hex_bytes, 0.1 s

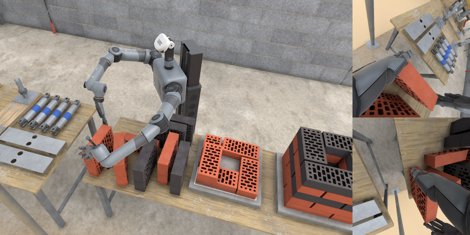R -503 1189 1108, -67 52 -53, 62 78 -2, 28, tips 58 103 74, 33 142 97, 6 153 101, -23 152 87. L -432 1173 903, -3 35 94, 69 -67 27, 34, tips 58 -103 74, 34 -148 89, 6 -159 93, -23 -151 89. Base. Camera 1455, 3 72 69, 100 -5 0

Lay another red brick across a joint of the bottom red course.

7E67E68208067FD819B4D8008008008008008008008008008047F280C80881E80F7CC806804C6D800800800800800800800800800800800800800800800
